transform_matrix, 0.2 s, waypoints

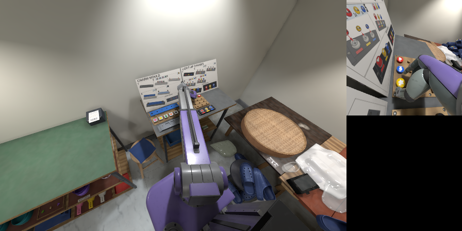R 680 -486 38, 30 -16 -94, -47 -88 1, 22, tips 15 21 122, 15 79 123, 6 36 87, -9 31 78, -18 32 70. Base. Head -31 50. Camera 22 130 814, 54 -33 -77, -52 -85 0
matrix: 0.833 -0.466 0.297 0.680 -0.437 -0.885 -0.163 -0.486 0.338 0.006 -0.941 0.038; gripper: 0.022; thumb: 0.015 0.021 0.122; index: 0.015 0.079 0.123; middle: 0.006 0.036 0.087; ring: -0.009 0.031 0.078; little: -0.018 0.032 0.070
base: 0.000 0.000 0.000
head: -0.549 0.879

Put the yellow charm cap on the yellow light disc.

matrix: 0.834 -0.466 0.297 0.680 -0.437 -0.885 -0.163 -0.486 0.338 0.006 -0.941 0.038; gripper: 0.019; thumb: 0.015 0.025 0.121; middle: 0.006 0.035 0.084; ring: -0.009 0.031 0.076; little: -0.017 0.032 0.069
head: -0.549 0.878
